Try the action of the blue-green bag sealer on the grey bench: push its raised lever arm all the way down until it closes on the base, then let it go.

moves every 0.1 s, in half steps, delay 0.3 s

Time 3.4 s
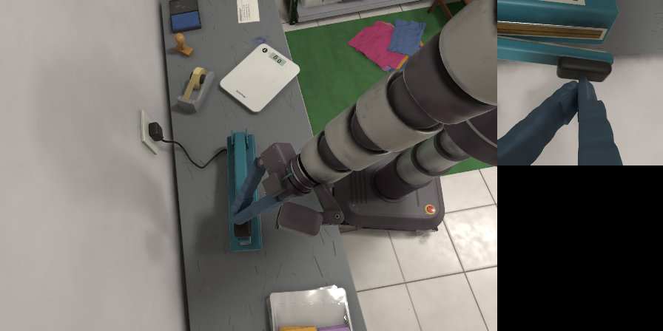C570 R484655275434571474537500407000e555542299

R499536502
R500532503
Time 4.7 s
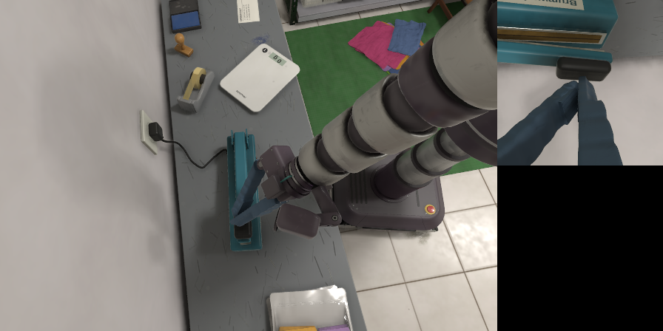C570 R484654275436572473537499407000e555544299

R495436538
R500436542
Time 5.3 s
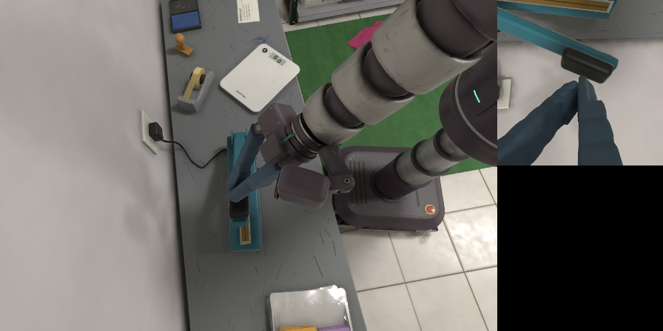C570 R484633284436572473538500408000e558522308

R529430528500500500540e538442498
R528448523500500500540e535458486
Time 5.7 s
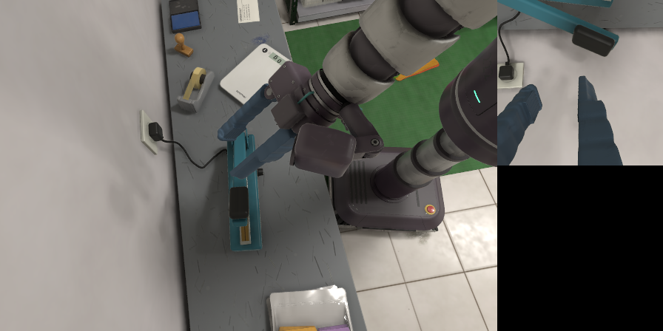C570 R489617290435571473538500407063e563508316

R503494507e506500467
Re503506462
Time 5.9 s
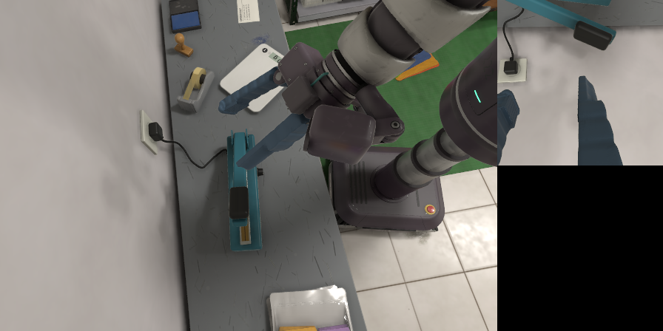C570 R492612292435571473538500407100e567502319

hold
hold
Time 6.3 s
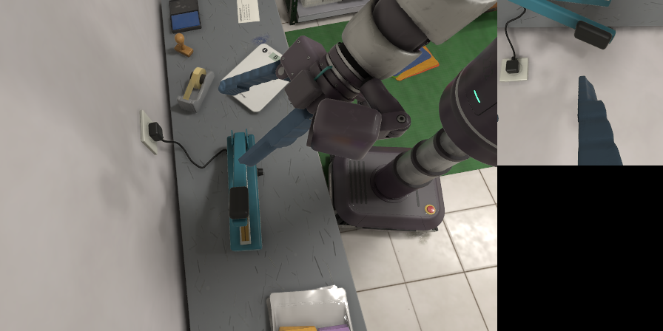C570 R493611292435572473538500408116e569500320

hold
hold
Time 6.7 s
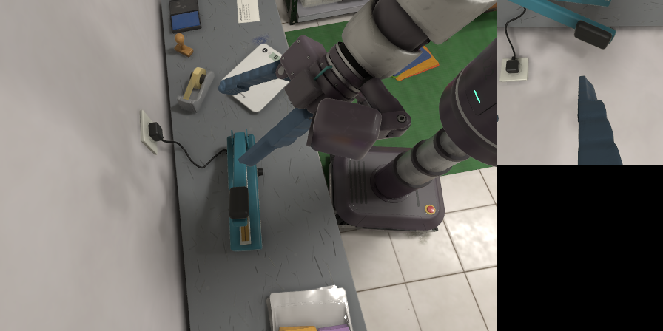C570 R493610293435572473538500408116e569500320

hold
hold
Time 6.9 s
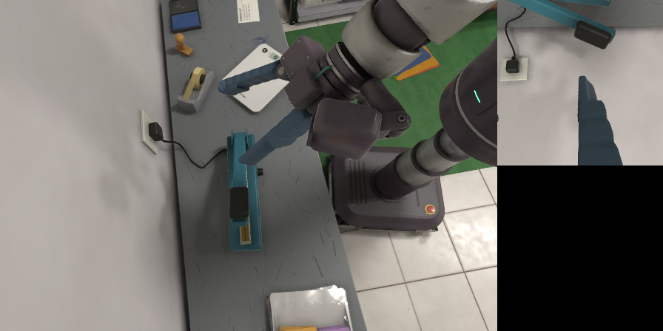C570 R493610293435572473538500408116e569500320

done
